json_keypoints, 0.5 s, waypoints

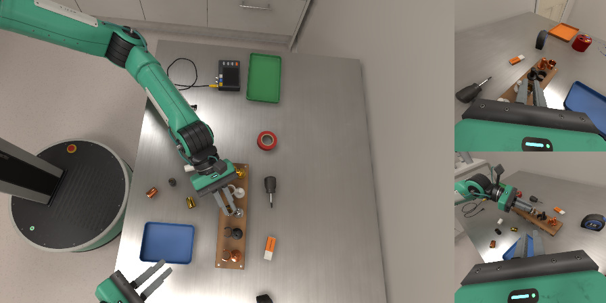R 663 -140 176, 45 73 -52, 86 -52 1, 12. L 768 37 82, 61 -60 -52, -72 -69 -5, 12. Camera 746 -71 820, -3 33 -94, 96 26 6
{"right": {"points": [609.0, -227.9, 238.2, 648.9, -132.0, 176.1, 676.3, -148.6, 176.3]}, "left": {"points": [695.1, 108.8, 144.9, 756.5, 26.0, 81.4, 779.4, 47.8, 83.0]}}

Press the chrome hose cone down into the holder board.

{"right": {"points": [608.7, -228.1, 239.6, 648.4, -132.0, 177.5, 675.8, -148.6, 177.6]}, "left": {"points": [669.7, 135.4, 197.9, 711.3, 34.4, 132.2, 773.5, 93.7, 136.9]}}
